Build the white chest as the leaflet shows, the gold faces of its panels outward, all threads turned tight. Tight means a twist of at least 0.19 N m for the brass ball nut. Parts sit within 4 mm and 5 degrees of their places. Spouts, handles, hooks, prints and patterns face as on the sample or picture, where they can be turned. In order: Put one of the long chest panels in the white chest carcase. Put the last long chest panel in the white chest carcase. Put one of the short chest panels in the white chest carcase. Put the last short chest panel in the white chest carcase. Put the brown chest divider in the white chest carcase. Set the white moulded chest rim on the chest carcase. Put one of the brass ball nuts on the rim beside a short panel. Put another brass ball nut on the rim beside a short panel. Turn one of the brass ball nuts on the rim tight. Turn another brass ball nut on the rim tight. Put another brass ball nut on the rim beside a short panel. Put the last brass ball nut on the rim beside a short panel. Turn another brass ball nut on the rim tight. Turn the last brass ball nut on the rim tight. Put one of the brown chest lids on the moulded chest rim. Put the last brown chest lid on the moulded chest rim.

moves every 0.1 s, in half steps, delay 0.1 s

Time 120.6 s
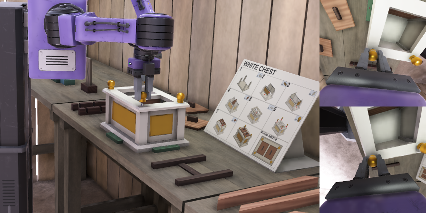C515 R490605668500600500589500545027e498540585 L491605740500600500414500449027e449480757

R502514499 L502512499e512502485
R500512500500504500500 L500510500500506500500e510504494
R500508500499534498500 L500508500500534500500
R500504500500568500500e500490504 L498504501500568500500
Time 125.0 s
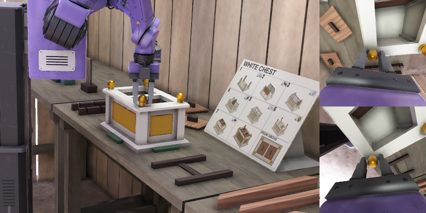C515 R490608668500600500599500512038e470481629 L491608740500600500402500478037e447530808

R500500500500482500500 L500500500500482500500
R500500500500450500500 L499498498500450500500
R500500500500410500500 L500500500500412500500
R500500500500378500500 L500500500500380500500e501486497
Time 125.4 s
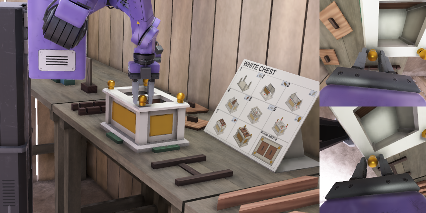C515 R490608668500600500597500526038e471482628 L491608740500600500407500464037e448530807

R500500500500358500500e549530435 L500500500500360500500
R501500497500350500500 L500500500500348500500
R502500499500346500500e556546426 L500500500500344500500
R502500499500344500500 L500500500500344500500
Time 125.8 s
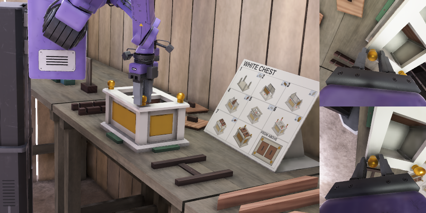C515 R490608668500600500551500586038e477486619 L491608740500600500457500410037e448527807

R501500502500344500500e551556431 L500498500500344500500e504474491
R500500500500344500500 L500500500500344500500
R500500500500344500500e542562439 L500500500500344500500
R500500500499344498500 L500500500500344500500
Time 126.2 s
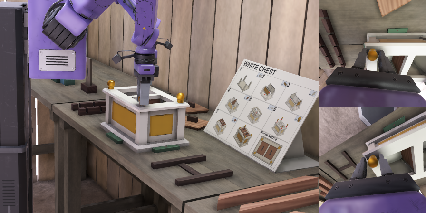C515 R490608668500600500467500594038e486494608 L491608740500600500541500409037e448523805

R500500500499344498500e534562449 L500498500500344500500e504466483
R500500500499344498500 L500498500500344500500
R500500500500344500500e528562457 L500500500500344500500e505464481
R500500500500344500500 L500500500500344500500
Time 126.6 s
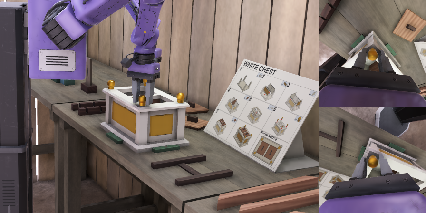C515 R490608668500600500406500535038e491504600 L491608740500600500596500473037e448517803

R500500500500344500500e519556465 L500500500500344500500e506458475
R500500500500344500500 L500498500500344500500
R500500500500344500500e514554473 L500500500500344500500e504454469
R502500499500344500500 L498500501500344500500
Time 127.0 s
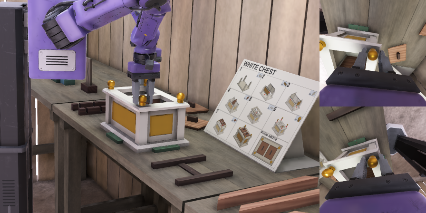C515 R490608668500600500413500451038e495513594 L491608740500600500583500556037e449510799

R500500500500344500500e511552477 L498500501498344501500e505450459
R500500500500344500500 L500498500498344501500
R500500500500344500500e509548480 L500498500500344500500e505446447
R500500500499344498500 L500500500500344500500
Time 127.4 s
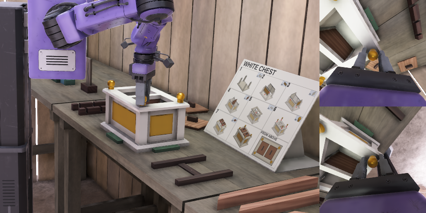C515 R490608668500600500481500402038e497521591 L491608740500600500511500599037e450502792

R500500500500342500500e506546482 L500500500500344500500e504446434
R500498500500342500500 L500500500500344500500
R500500500500344500500e504546483 L500500500500344500500e503446421
R500500500500344500500 L501498502500344500500
